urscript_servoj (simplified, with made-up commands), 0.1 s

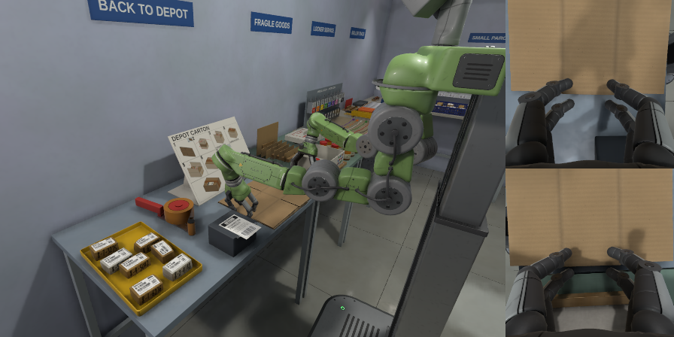R joints 22 -19 85 34 71 -133 38, 481 -259 32, 5 37 -93, 99 -10 1, 52, tips 18 -34 147, 18 34 147, -18 34 147, -18 -34 147. L joints 9 -8 82 23 67 -128 35, 522 176 32, -3 -37 -93, -100 9 0, 50, tips 18 33 147, 18 -33 147, -18 -33 147, -18 33 147. Torso joints 654. Base. Camera 10 925 614, 49 -77 -41, -84 -55 3
right: servoj([0.3798, -0.3351, 1.4898, 0.5940, 1.2399, -2.3173, 0.6566])
right: rq_move(150)
right: set_thumb([0.018, -0.034, 0.147])
right: set_index([0.018, 0.034, 0.147])
right: set_middle([-0.018, 0.034, 0.147])
right: set_ring([-0.018, -0.034, 0.147])
left: servoj([0.1567, -0.1385, 1.4323, 0.4053, 1.1692, -2.2275, 0.6083])
left: rq_move(154)
left: set_thumb([0.018, 0.033, 0.147])
left: set_index([0.018, -0.033, 0.147])
left: set_middle([-0.018, -0.033, 0.147])
left: set_ring([-0.018, 0.033, 0.147])
set_torso([0.654])
set_base([0.000, 0.000, 0.0000])

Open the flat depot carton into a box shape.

right: servoj([0.3688, -0.3328, 1.4631, 0.6072, 1.2285, -2.3010, 0.6502])
right: rq_move(153)
right: set_index([0.018, 0.033, 0.147])
left: servoj([0.1456, -0.1415, 1.4381, 0.3740, 1.1411, -2.1835, 0.5798])
left: set_ring([-0.018, 0.034, 0.147])
set_base([0.000, 0.000, -0.0001])
